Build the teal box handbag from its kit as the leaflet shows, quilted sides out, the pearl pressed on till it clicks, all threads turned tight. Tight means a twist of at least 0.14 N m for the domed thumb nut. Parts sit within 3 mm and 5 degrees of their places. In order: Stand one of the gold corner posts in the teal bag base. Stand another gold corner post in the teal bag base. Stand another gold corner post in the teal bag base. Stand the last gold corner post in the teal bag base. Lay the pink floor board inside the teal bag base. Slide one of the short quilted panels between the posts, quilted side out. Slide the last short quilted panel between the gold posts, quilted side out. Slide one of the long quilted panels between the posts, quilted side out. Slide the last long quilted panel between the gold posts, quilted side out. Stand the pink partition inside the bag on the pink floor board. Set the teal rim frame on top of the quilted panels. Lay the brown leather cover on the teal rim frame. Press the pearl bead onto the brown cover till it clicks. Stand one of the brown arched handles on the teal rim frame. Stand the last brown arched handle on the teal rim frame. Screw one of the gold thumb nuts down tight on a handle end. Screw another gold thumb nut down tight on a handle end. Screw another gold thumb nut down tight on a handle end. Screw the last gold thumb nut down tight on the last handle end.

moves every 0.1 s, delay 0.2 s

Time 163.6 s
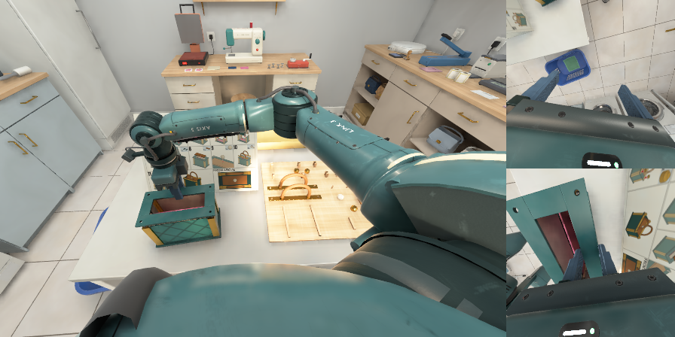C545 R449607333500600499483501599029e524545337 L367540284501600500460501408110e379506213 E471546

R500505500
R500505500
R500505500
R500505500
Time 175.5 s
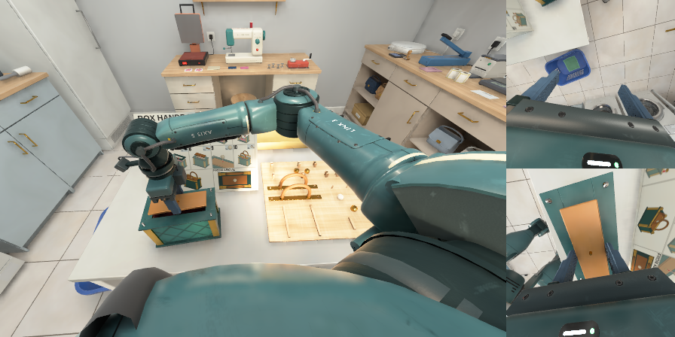C545 R451605323500600500484500599053e525545337 L367540284501600500460501408110e379506213 E471546

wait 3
R500500500
hold
R499502500
R499503500
R499504500
R499505500500501501500
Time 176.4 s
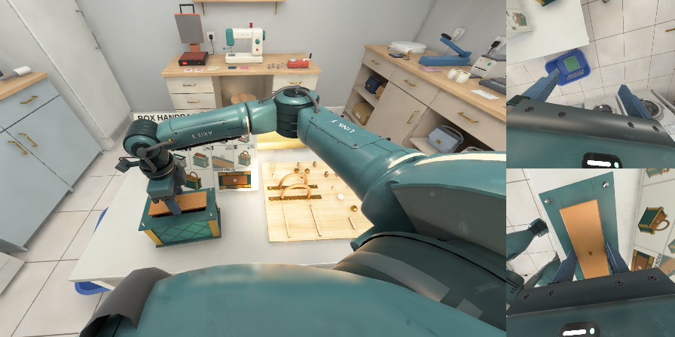C545 R451606323500600500484500599053e525545337 L367540284501600500460501408110e379506213 E471546

R499505500
R500505500
R500505500
R500505499
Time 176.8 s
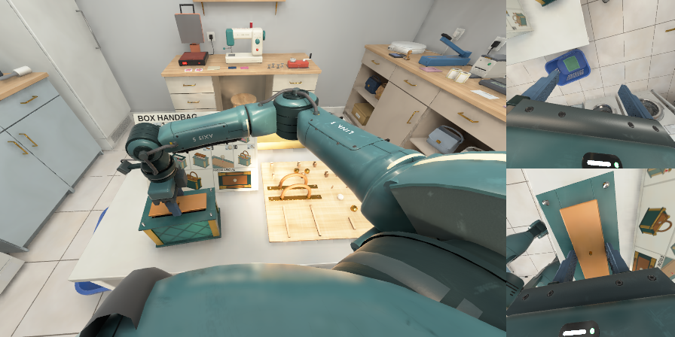C545 R451608324499600500485500599053e525546337 L367540284501600500460501408110e379506213 E471546

R500503500
R500502500
hold
hold
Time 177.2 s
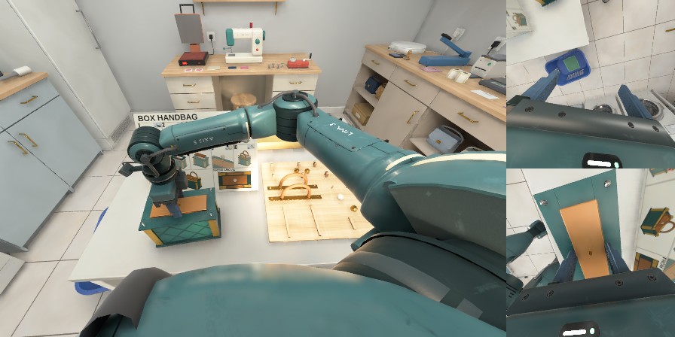C545 R451609323499600500485500599053e525547337 L367540284501600500460501408110e379506213 E471546

R500501500500500500515
hold
hold
hold
hold
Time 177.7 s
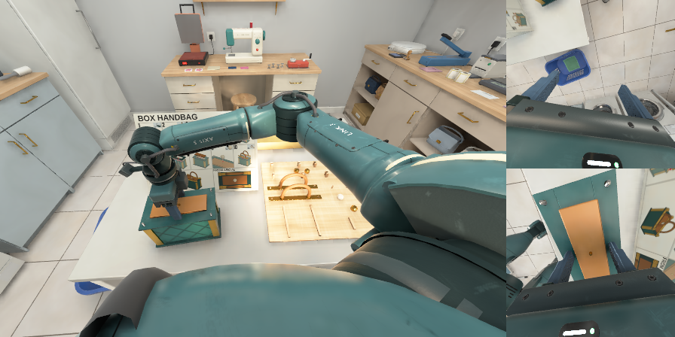C545 R451610323500600500485500599068e525547337 L367540284501600500460501408110e379506213 E471546

hold
R500495500
R500489500
R502483501
R505481503500500500470
R514487509
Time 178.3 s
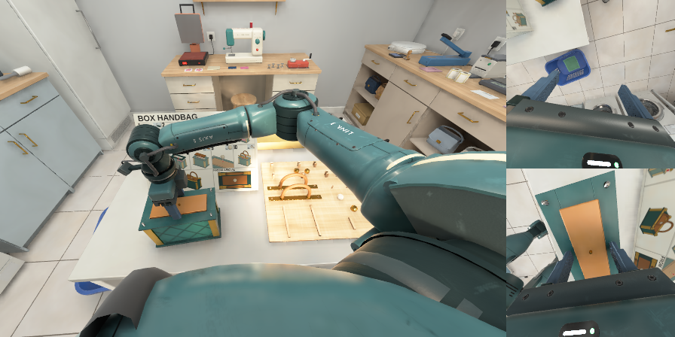C545 R451608323499600500485500599068e525546337 L367540284501600500460501408110e379506213 E471546

R525495515
R538499521500501500500
R548500526
R555500528500502499500
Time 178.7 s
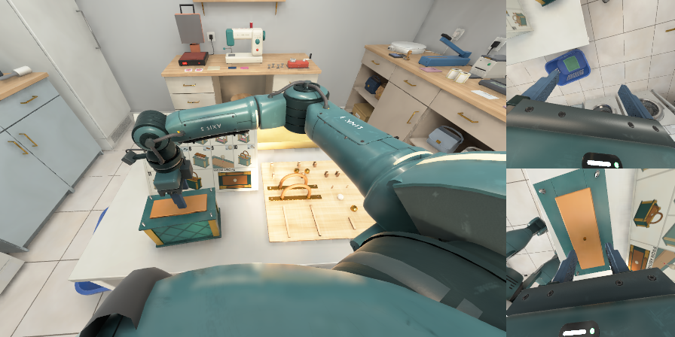C545 R457602327499600500484500599048e531543339 L367540284501600501460501408110e379506213 E471546

R558500527
R559500524
R559501522499501500500
R560501520499502500500
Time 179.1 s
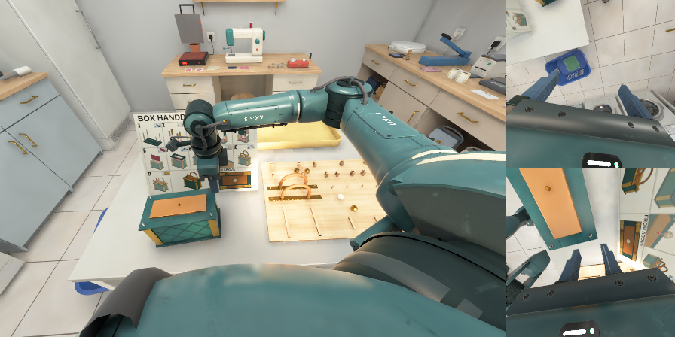C545 R479602338499600500487499599038e554542342 L367540284501600501460501408110e379506213 E471546

R560500519500502499500
R560499516500502499500
R560500514e549493476
R561500512e547493472
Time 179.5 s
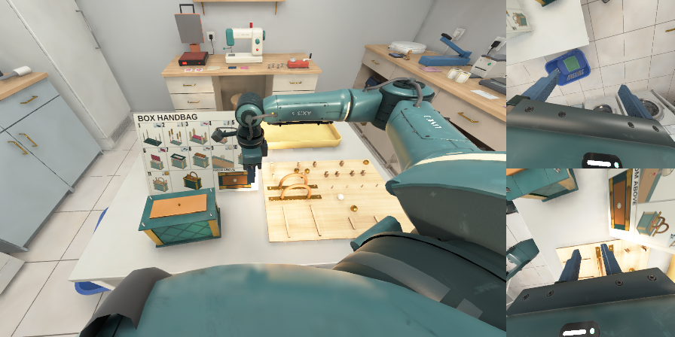C545 R504602347499600500489500599038e579541336 L367540284501600500460501408110e379506213 E471546

R561500510500501499500e546495468
R562500507500502499500e543495465
R563501506500502500500
R563503504500502500500
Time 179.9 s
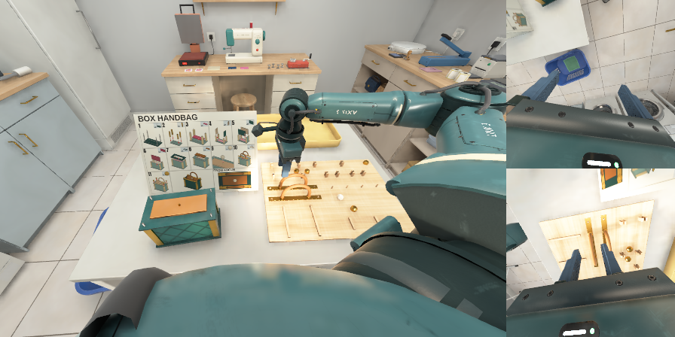C545 R530603352500600500490500600038e600539324 L367540284501600501460501408110e379506213 E471546

R563508501
R563519499500501499500
R562531497499502499500
R556540496
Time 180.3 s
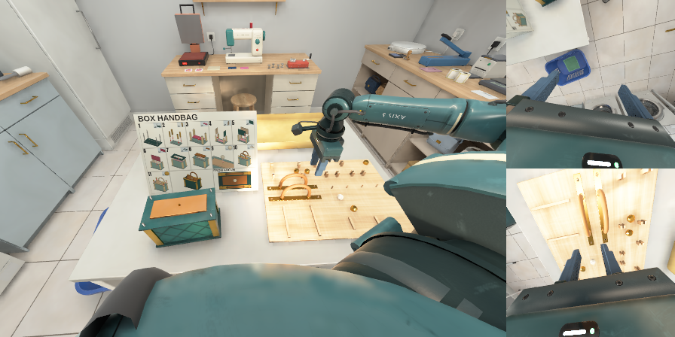C545 R557604354499600500493500600038e615537307 L367540284501600500460501408110e379506213 E471546

R546543496
R531540497
R517534497
R507522499
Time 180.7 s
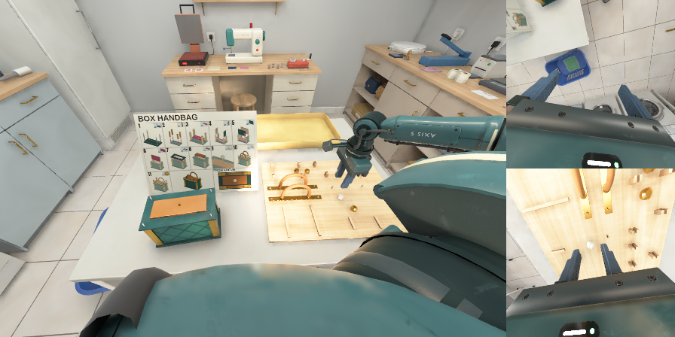C545 R580619352500600499495501600038e621535297 L367540284501600501460501408110e379506213 E471546

R502511500
R500504500
hold
hold
